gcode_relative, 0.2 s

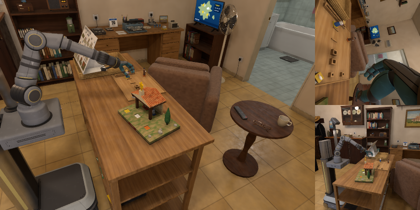R 620 58 208, 49 -27 -83, 74 64 23, 37, tips 12 15 105, 18 64 106, 4 65 106. Base. Camera 256 -996 752, 39 72 -58, 89 -45 4

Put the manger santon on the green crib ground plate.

G91 G1 X9.0 Y22.8 Z-38.5 A-0.7 B-2.3 C-0.6 S36.8
